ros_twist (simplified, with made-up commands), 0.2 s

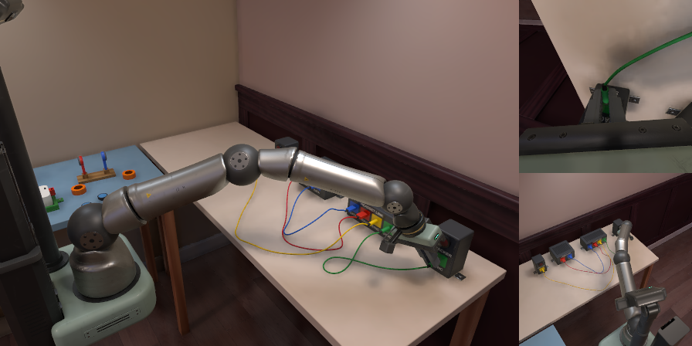R 717 -472 52, 45 -31 -84, 2 94 -33, 9. Camera -63 -844 698, 50 73 -46, 82 -57 -1

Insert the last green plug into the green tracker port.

twist: {linear: {x: 0.024, y: -0.003, z: 0.001}, angular: {x: 0.00, y: 0.00, z: 0.00}}
gripper: {position: 0.000}
